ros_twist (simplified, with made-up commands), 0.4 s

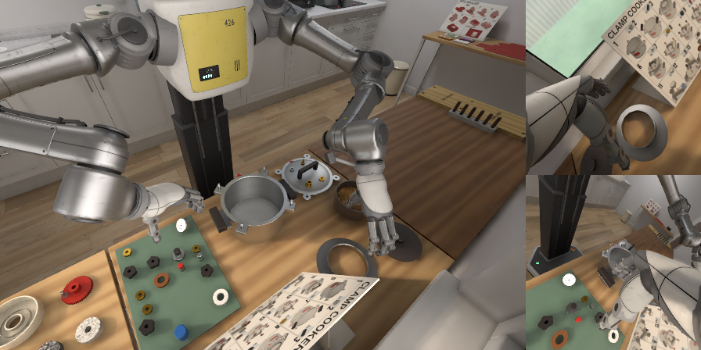R 453 -343 214, 0 0 -100, -28 96 0, 94, tips 10 -4 134, 25 106 136, 6 106 136, -11 107 131. L 724 25 174, 2 -1 -100, -91 42 -2, 104, tips 7 20 129, 25 -123 127, 7 -126 126, -11 -128 122. Base. Camera 839 -387 703, -55 44 -71, 61 79 2

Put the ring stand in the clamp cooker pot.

right_twist: {linear: {x: 0.013, y: -0.073, z: 0.022}, angular: {x: 0.00, y: 0.00, z: -0.70}}
right_gripper: {position: 0.094}
right_thumb: {thumb_x: 0.000, thumb_y: 0.000, thumb_z: 0.000}
right_index: {index_x: 0.000, index_y: 0.000, index_z: 0.000}
right_middle: {middle_x: 0.000, middle_y: 0.000, middle_z: 0.000}
right_ring: {ring_x: 0.000, ring_y: 0.000, ring_z: 0.000}
left_twist: {linear: {x: 0.028, y: -0.021, z: -0.212}, angular: {x: 0.00, y: -0.03, z: -0.24}}
left_gripper: {position: 0.104}
left_thumb: {thumb_x: 0.004, thumb_y: 0.033, thumb_z: -0.014}
left_index: {index_x: 0.000, index_y: -0.019, index_z: -0.007}
left_middle: {middle_x: 0.000, middle_y: -0.009, middle_z: -0.003}
left_ring: {ring_x: 0.000, ring_y: 0.000, ring_z: 0.000}
cmd_vel: {linear: {x: 0.000, y: 0.000}, angular: {z: 0.000}}
